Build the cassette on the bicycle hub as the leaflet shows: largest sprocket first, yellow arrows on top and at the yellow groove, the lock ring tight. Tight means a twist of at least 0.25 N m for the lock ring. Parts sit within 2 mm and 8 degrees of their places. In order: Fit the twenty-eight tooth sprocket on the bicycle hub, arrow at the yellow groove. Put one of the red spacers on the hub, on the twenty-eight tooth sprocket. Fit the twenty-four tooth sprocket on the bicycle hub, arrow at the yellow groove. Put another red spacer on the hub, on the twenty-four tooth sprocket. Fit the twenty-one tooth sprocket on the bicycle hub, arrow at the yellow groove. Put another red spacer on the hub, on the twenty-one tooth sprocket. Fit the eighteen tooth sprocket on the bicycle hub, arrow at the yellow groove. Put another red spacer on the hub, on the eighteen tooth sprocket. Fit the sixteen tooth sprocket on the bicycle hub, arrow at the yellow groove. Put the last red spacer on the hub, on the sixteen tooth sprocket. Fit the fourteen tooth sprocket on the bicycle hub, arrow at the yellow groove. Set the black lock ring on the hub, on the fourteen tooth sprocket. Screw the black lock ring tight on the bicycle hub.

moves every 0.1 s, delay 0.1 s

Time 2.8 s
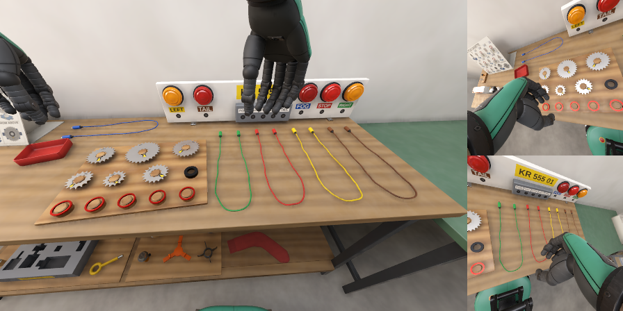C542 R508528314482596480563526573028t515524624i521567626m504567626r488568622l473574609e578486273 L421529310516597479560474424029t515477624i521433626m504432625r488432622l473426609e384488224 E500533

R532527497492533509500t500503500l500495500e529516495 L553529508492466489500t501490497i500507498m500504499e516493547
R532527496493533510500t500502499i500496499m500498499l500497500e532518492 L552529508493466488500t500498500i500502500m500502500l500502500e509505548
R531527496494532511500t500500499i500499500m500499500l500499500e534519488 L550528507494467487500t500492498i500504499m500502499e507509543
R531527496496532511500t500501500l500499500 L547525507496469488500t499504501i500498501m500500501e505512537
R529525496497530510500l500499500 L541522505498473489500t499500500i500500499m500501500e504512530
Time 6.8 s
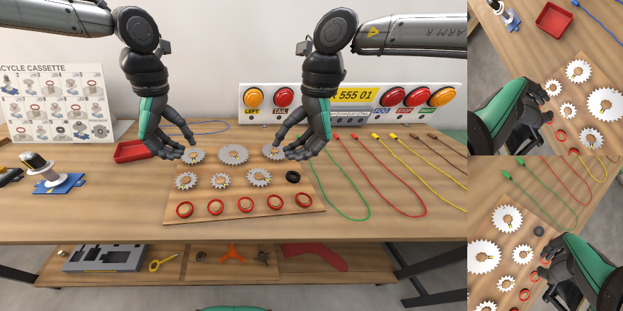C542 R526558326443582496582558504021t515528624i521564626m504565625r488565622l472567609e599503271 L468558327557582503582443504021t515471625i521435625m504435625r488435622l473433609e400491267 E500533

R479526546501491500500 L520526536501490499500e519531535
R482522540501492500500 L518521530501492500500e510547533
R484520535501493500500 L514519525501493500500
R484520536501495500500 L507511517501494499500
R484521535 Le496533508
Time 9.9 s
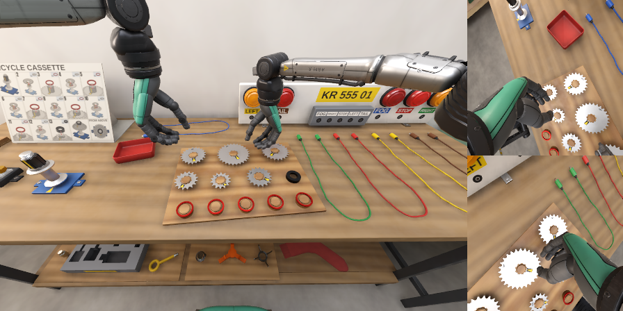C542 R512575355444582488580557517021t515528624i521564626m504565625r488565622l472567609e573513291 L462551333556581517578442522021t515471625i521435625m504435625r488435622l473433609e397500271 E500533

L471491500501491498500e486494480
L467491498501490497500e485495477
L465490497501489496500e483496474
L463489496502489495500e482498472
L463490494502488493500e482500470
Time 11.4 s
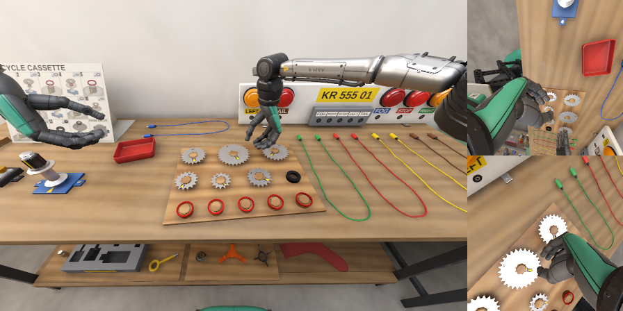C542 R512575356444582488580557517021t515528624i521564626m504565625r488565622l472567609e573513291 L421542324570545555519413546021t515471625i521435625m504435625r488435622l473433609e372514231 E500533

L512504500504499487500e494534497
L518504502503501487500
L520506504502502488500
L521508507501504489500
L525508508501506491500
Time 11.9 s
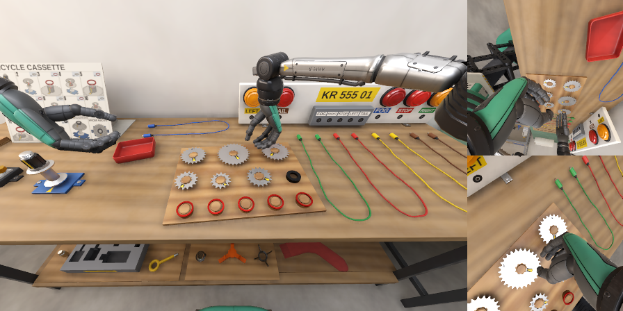C542 R512575355444582488580557517021t515528624i521564626m504565625r488565622l472567609e573513291 L429544325578525557499409541021t515471625i521435625m504435625r488435622l473433609e369528229 E500533

L530507509500508493500
L535507510500510495500
L537508511500512498500
L538509511499513501500
L540508510499514503500
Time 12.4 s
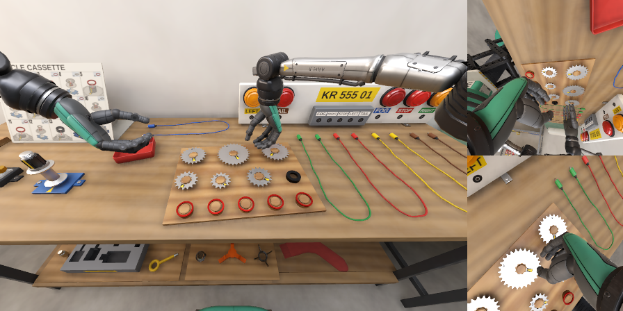C542 R512575355444582488580557517021t515528624i521564626m504565625r488565622l472567609e573513291 L445548330588518544498409542021t515471625i521435625m504435625r488435622l473433609e374510238 E500533

L541507508500514506500
L540506505501514508500
L538506504501513511500
L535506503501513512500
L531505503502512514500
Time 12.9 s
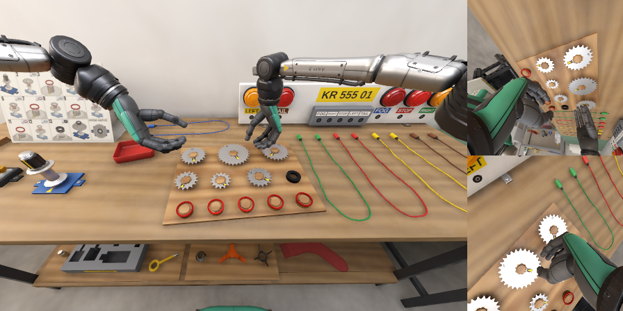C542 R512575355444582488580557517021t515528624i521564626m504565625r488565622l472567609e573513291 L465553333593531522520411540021t515471625i521435625m504435625r488435622l473433609e388497256 E500533

L527504502503510515500e527489522
L522503502504509516500
L516503503504508516500
L512502504504506516500e524492513
L509500505504505516500
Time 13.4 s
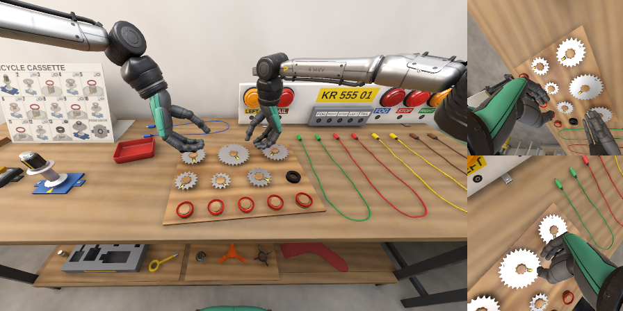C542 R512575356444582488580557517021t515528624i521564626m504565625r488565622l472567609e573513291 L477556334584554508550418530021t515471625i521435625m504435625r488435622l473433609e403489267 E500533

L504500505505504516500
L501499505505503515500
L498498505505502513500
L497497506504501512500
L497496506504501511500
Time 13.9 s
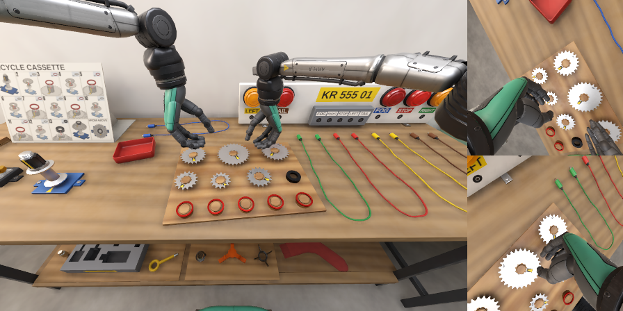C542 R512575355444582488580557517021t515528624i521564626m504565625r488565622l472567609e573513291 L478556337568573509571432520021t515471625i521435625m504435625r488435622l473433609e408492273 E500533

L497497505503500509500e486566530
L496497504503500507500e488556525
L491498506503498506500e493533513
L494497504502499504500e501503502
L500497500501500502500
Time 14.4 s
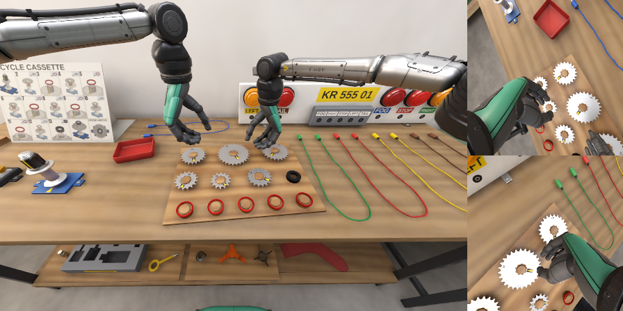C542 R512575355444582488580557517021t515528624i521564626m504565625r488565622l472567609e574513291 L475555339557582511580442517021t515471625i521435625m504435625r488435622l473433609e406508281 E500533

hold
hold
hold
hold
hold
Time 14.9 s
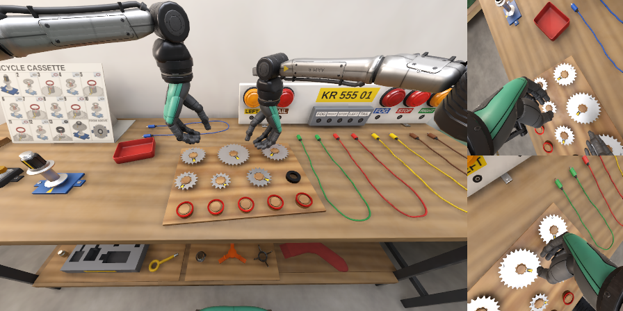C542 R512575355444582488580557517021t515528624i521564626m504565625r488565622l472567609e573513291 L475555339556582512580443517021t515471625i521435625m504435625r488435622l473433609e406507282 E500533

hold
L499499499
hold
L499499500
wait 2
L492498492e492494492
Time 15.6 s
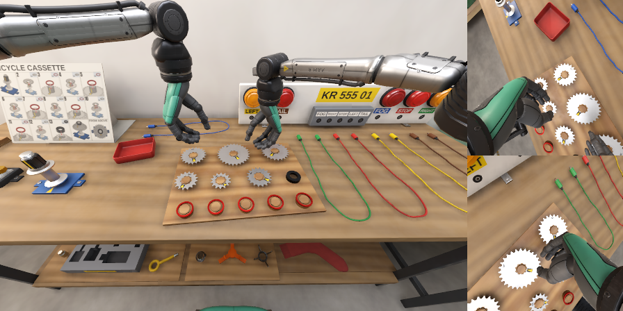C542 R512575356444582488580557517021t515528624i521564626m504565625r488565622l472567609e573513291 L475555339556582512580443517021t515471625i521435625m504435625r488435622l473433609e406507281 E500533

L482496484e482489482
L470493475e473485472
L464492468
L458490463
L454490459
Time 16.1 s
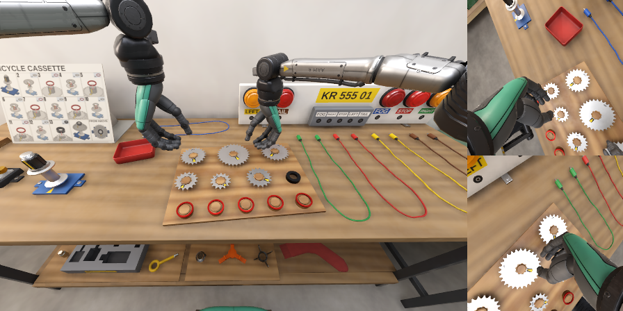C542 R512575356444582488580557517021t515528624i521564626m504565625r488565622l472567609e573513291 L463553328556582512580442517021t515471625i521435625m504435625r488435622l473433609e396503272 E500533

L452489458
L452489458
L456490462
L462491467
L471493474
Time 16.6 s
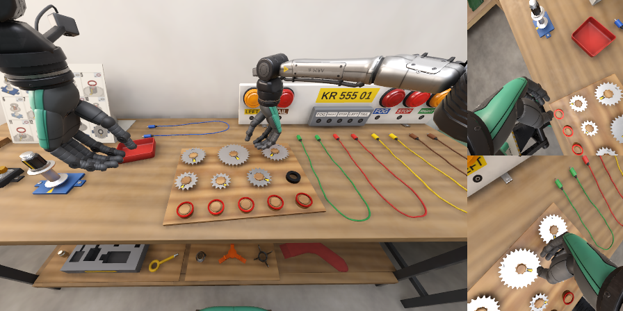C542 R512575356444582488580557517021t515528624i521564626m504565625r488565622l472567609e573513291 L440547308557581513580442517021t515471625i521435625m504435625r488435622l473433609e377511249 E500533

L478495481
L488497490
hold
hold
L500500500
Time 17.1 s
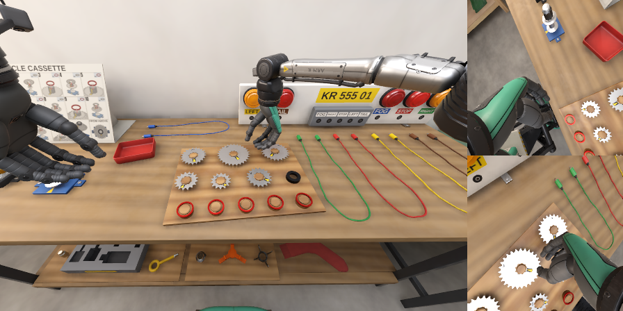C542 R512575356444582488580557517021t515528624i521564626m504565625r488565622l472567609e573513291 L432546301556582512580442517021t515471625i521435625m504435625r488435622l473433609e372518240 E500533

hold
L499500500
L498500500500499500500
L496500501500498499500
L493500501500497498500
L491500502500495498500
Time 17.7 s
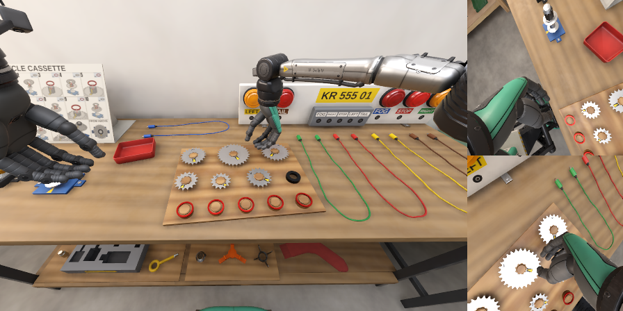C542 R512575356444582488580557517021t515528624i521564626m504565625r488565622l472567609e573513291 L431546302556582512580442518021t515471625i521435625m504435625r488435622l473433609e372518240 E500533

L489500502500494497500
L487501503501493496500
L485502503501493495500e497508487
L484503504500492495500e497507488
L484503504500492494500e497510489
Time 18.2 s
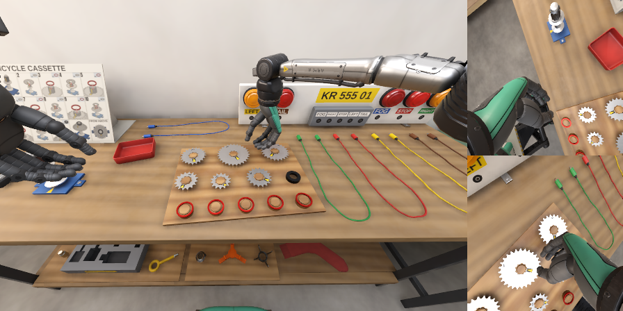C542 R512575356444582488580557517021t515528624i521564626m504565625r488565622l472567609e573513291 L425546303560578519574437526021t515471625i521435625m504435625r488435622l473433609e371522235 E500533

L484505505500491492500e498514490
L484507505500491491500
L485509505499492490500
L488511506499492490500
L491512508499493489500
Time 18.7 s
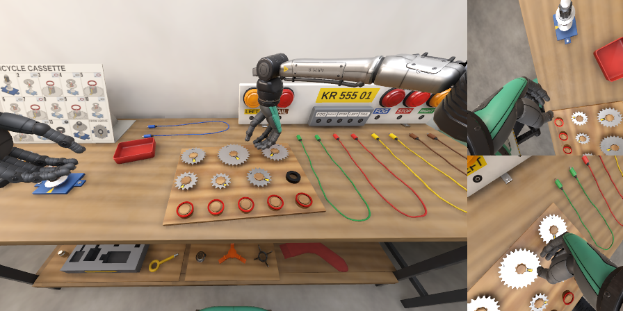C542 R512575356444582488580557517021t515528624i521564626m504565625r488565622l472567609e573513291 L417549306567569528559428536021t515471625i521435625m504435625r488435622l473433609e369529230 E500533

L495513510500494488500
L499515511499495487500
L505516513499496487500
L511515515499498487500
L517515517499500488500e501491508
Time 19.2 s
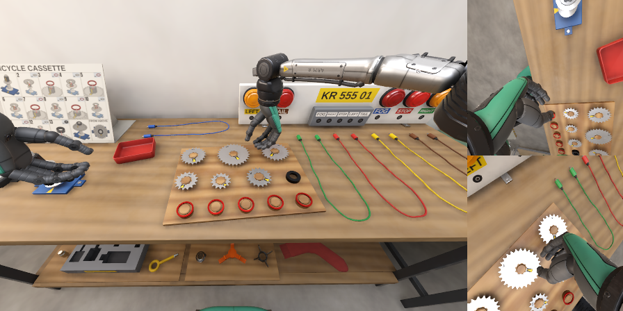C542 R512575356444582488580557517021t515528624i521564626m504565625r488565622l472567609e573513291 L416556312577554534539418543021t515471625i521435625m504435625r488435622l473433609e369535228 E500533

L523514519498502489500
L530512520498504490500
L535509521498505491500
L540508520499507493500
L545505519499508495500
